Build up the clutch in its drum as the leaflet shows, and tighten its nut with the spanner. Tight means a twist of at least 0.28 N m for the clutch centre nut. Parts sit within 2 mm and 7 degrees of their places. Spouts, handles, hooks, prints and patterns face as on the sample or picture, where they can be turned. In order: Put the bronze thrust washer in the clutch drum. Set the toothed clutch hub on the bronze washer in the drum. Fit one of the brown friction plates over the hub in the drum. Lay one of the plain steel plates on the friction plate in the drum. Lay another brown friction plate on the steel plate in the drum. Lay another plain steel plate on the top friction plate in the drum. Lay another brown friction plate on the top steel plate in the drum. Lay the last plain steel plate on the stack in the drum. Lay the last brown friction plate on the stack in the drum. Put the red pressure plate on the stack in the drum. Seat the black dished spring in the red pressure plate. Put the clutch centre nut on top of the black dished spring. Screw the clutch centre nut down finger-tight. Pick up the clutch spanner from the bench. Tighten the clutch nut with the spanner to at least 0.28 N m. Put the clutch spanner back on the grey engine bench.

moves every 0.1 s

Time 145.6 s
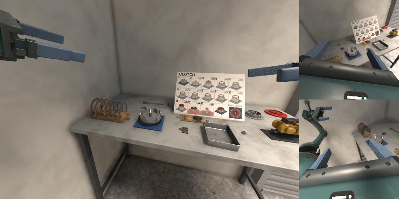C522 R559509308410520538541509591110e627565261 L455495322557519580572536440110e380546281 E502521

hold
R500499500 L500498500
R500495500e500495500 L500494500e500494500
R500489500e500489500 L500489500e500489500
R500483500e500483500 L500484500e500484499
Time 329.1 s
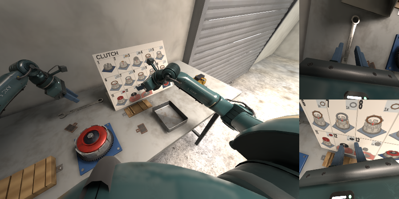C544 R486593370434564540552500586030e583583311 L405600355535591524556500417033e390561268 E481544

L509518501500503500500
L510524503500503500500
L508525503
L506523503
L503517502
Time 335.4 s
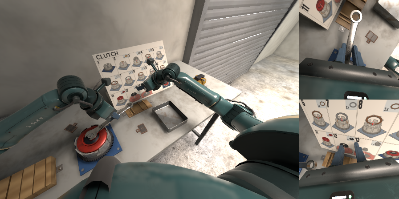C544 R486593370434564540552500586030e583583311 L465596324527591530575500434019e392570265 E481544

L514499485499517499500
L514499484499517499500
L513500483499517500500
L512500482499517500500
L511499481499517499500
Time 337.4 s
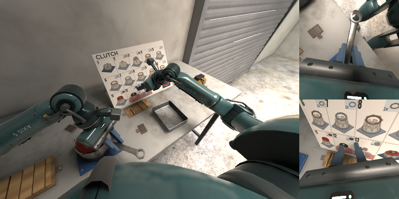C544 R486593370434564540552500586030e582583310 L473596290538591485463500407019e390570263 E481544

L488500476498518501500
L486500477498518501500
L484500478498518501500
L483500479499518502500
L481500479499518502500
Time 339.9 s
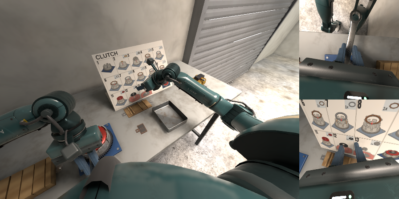C544 R486593370434564540552500586030e582583311 L457596273519591464409502459019e381561258 E481544

hold
hold
hold
L484500495499501504500
L482500495499503504500e495491496
Le495490497
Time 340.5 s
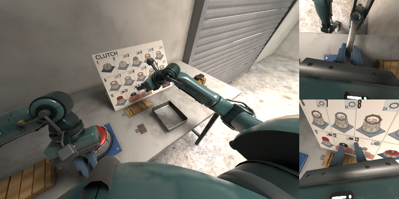C544 R486593370434564540552500586030e582583311 L456596272518591463408503462019e381560257 E481544

hold
hold
hold
L487500497
L489500498
L493501499498499505500
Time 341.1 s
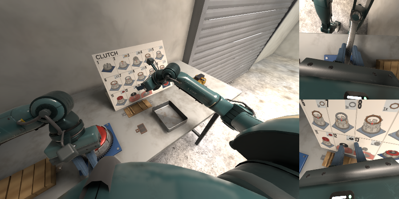C544 R486593370434564540552500586030e582583311 L457596272518591463407503462019e381559258 E481544

L497501500
L499501502
L501501502499498503500
L501500502
L501499501
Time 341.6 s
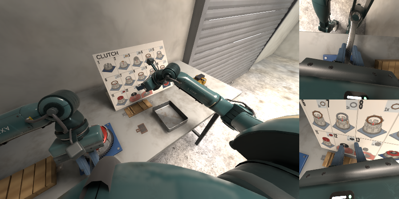C544 R486593370434564540552500586030e583583311 L458596273515591462408498460019e383559261 E481544

L503499498
L506499493
L510499489
L512498487
L513492485500497500500
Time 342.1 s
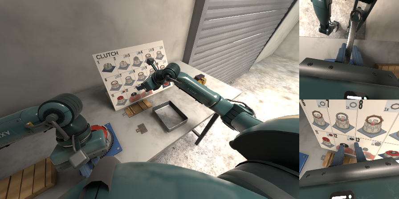C544 R486593370434564540552500586030e583583311 L462595268515591462409498460019e385560262 E481544

L514485484500493499500
L511479489500487499500
L506478499500483500500
L493483518500480500500
L481490535500480500500
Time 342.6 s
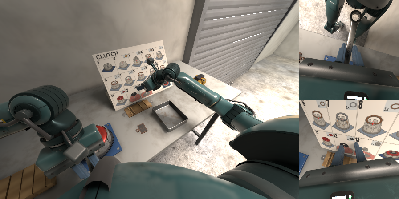C544 R486593370434564540552500586030e583583311 L464586269525591468423499436019e383556262 E481544

L473494544500480499500
L471495545501481500500
L472496545501481500500e491491488
L472497546501480500500
L472499546500480500500
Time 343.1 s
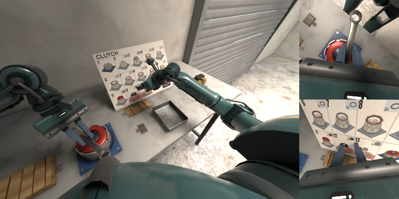C544 R486593370434564540552500586030e583583311 L449584293536591479450500413019e377553254 E481544

L471501546500480500500
L472504545501480501500
L472506545501480501500
L473508545501481500500
L473510544500481500500
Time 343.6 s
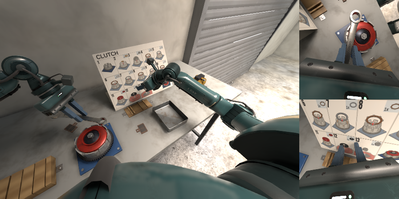C544 R486593370434564540552500586030e583583311 L435587316541591493483500401019e378553255 E481544

L473513544500480500500
L473515544501480500500
L472517544501480500500
L472518544501480501500
L473519544500480501500
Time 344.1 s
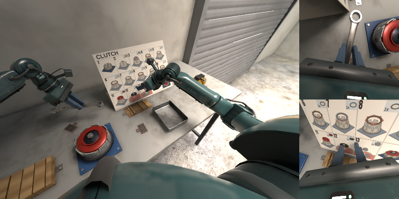C544 R487593370434564540552500586030e583583311 L420595339541591508519500402019e382555261 E481544

L474519543500480500500
L475520541501481500500
L477522536501481501500
L486524524501484501500
L494526511501489501500
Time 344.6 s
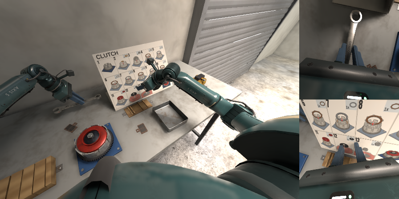C544 R486593370434564540552500586030e583583311 L409606356537591521549500413019e390557269 E481544

L500523503501494500500
L501517500500497500500
L501512500
L501510500
L500506500
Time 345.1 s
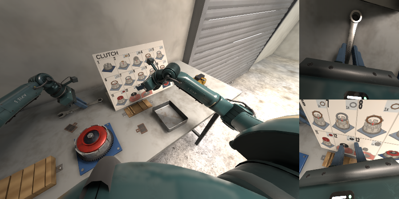C544 R486593370434564540552500586030e583583311 L410614356536591522552500415019e391561269 E481544

L500502500500500500515
hold
hold
hold
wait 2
L500496500
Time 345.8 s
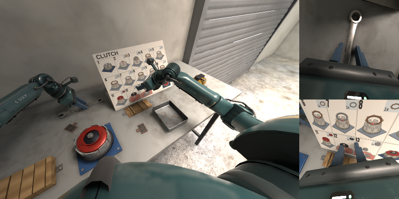C544 R486593370434564540552500586030e583583311 L409615356536591522552500415034e391561269 E481544

L500490500
L500479500
L499470499
L496461497
L492455495
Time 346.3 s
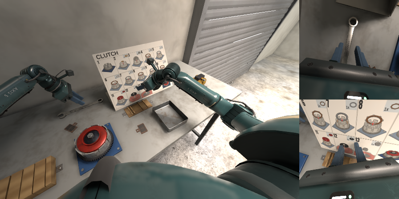C544 R486593370434564540552500586030e583583311 L409603356536591522552500415034e389556268 E481544

L490452494
L490453494
L492459495
L493466496
L495477497
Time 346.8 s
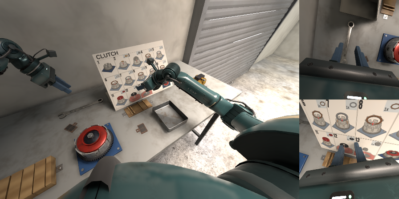C544 R486593370434564540552500586030e583583311 L404580353536591522552500415034e386546267 E481544

L497485498
hold
L500498500
L500500500
hold
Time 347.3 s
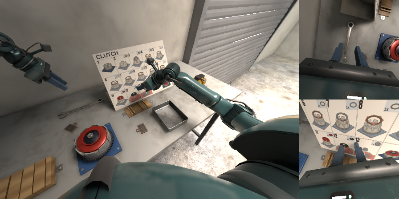C544 R486593370434564540552500586030e583583311 L404576352536591522552500415034e385544267 E481544

hold
hold
hold
hold
hold
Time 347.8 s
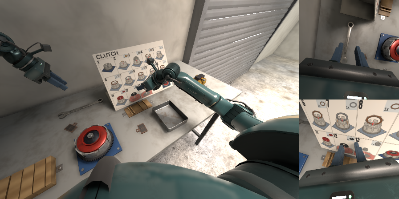C544 R486593370434564540552500586030e583583311 L404576352536591522552500415034e385544267 E481544

done
